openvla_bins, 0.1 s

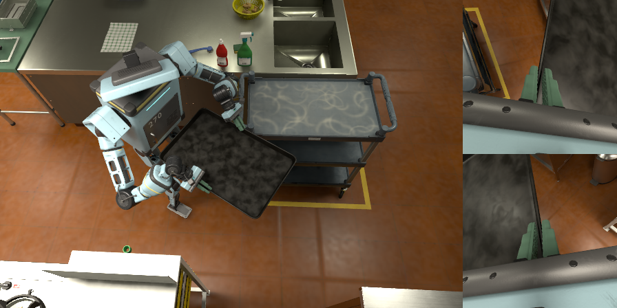R -109 166 1468, 68 55 48, -53 83 -18, 9. L 55 -137 1633, 50 79 35, -56 61 -57, 9. Base. Camera 2444, -3 -50 -87

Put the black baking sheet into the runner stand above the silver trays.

128 129 128 128 128 128 0 128 128 128 128 128 128 0 119 139 115
